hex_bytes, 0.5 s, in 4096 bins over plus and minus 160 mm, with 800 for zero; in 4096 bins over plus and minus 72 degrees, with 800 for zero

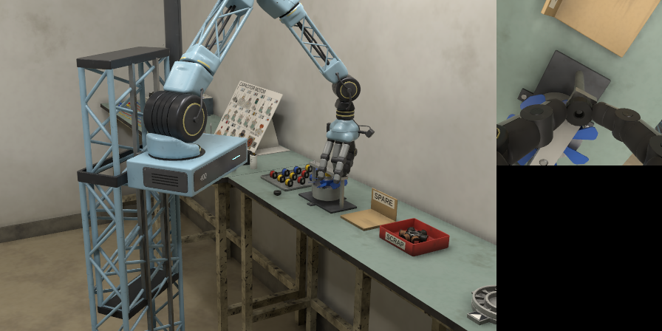R 317 646 2039, 1 100 0, -59 1 -81, 22, tips 0 -24 176, 30 100 175, 0 21 178, -30 95 176. Base. Camera 793, 0 30 96, 100 1 0

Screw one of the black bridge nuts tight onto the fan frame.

80080A8037FA7F6C51F50800800800800800800800800800800800800800800800
